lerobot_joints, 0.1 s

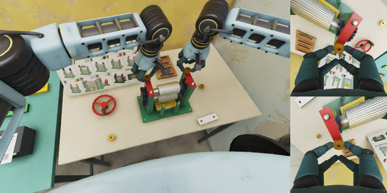R joints 83 68 -84 118 -102 87 160, 455 -279 227, 16 -6 -98, 35 94 0, 22, tips 18 -19 131, 19 19 131, -19 6 127, -19 -8 127. L joints 92 -6 -94 75 -96 90 -161, 455 -95 227, 15 9 -98, -47 88 1, 22, tips 19 19 131, 19 -19 131, -19 -6 127, -19 7 127. Torso joints 766. Base. Camera 119 -17 649, 48 -11 -87, -23 -97 0
{"right_j1.pos": 83.5, "right_j2.pos": 67.9, "right_j3.pos": -84.4, "right_j4.pos": 118.1, "right_j5.pos": -102.0, "right_j6.pos": 87.3, "right_j7.pos": 160.5, "right_grip.pos": 20, "right_thumb_x.pos": 18.3, "right_thumb_y.pos": -19.0, "right_thumb_z.pos": 131.3, "right_index_x.pos": 18.6, "right_index_y.pos": 19.3, "right_index_z.pos": 131.1, "right_middle_x.pos": -18.6, "right_middle_y.pos": 6.5, "right_middle_z.pos": 127.2, "right_ring_x.pos": -18.6, "right_ring_y.pos": -7.6, "right_ring_z.pos": 127.5, "left_j1.pos": 92.1, "left_j2.pos": -5.5, "left_j3.pos": -93.9, "left_j4.pos": 74.9, "left_j5.pos": -96.4, "left_j6.pos": 90.0, "left_j7.pos": -161.2, "left_grip.pos": 20, "left_thumb_x.pos": 18.9, "left_thumb_y.pos": 19.3, "left_thumb_z.pos": 130.5, "left_index_x.pos": 18.6, "left_index_y.pos": -18.7, "left_index_z.pos": 130.8, "left_middle_x.pos": -18.6, "left_middle_y.pos": -6.2, "left_middle_z.pos": 127.2, "left_ring_x.pos": -18.6, "left_ring_y.pos": 6.6, "left_ring_z.pos": 127.1, "t1.pos": 766.2, "forward.pos": 0.0, "left.pos": 0.0, "turn_left.pos": 0.0}

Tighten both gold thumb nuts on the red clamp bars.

{"right_j1.pos": 83.7, "right_j2.pos": 67.9, "right_j3.pos": -84.2, "right_j4.pos": 118.1, "right_j5.pos": -101.7, "right_j6.pos": 87.4, "right_j7.pos": 159.9, "right_grip.pos": 25, "right_thumb_x.pos": 18.3, "right_thumb_y.pos": -23.0, "right_thumb_z.pos": 131.2, "right_index_x.pos": 18.6, "right_index_y.pos": 23.3, "right_index_z.pos": 131.1, "right_middle_x.pos": -18.6, "right_middle_y.pos": 11.5, "right_middle_z.pos": 127.2, "right_ring_x.pos": -18.6, "right_ring_y.pos": -12.7, "right_ring_z.pos": 127.5, "left_j1.pos": 92.3, "left_j2.pos": -5.6, "left_j3.pos": -93.7, "left_j4.pos": 74.9, "left_j5.pos": -96.2, "left_j6.pos": 90.3, "left_j7.pos": -160.8, "left_grip.pos": 25, "left_thumb_x.pos": 18.9, "left_thumb_y.pos": 23.4, "left_thumb_z.pos": 130.5, "left_index_x.pos": 18.6, "left_index_y.pos": -22.2, "left_index_z.pos": 130.8, "left_middle_x.pos": -18.6, "left_middle_y.pos": -10.3, "left_middle_z.pos": 127.2, "left_ring_x.pos": -18.6, "left_ring_y.pos": 10.7, "left_ring_z.pos": 127.1, "t1.pos": 766.2, "forward.pos": 0.0, "left.pos": 0.0, "turn_left.pos": 0.0}
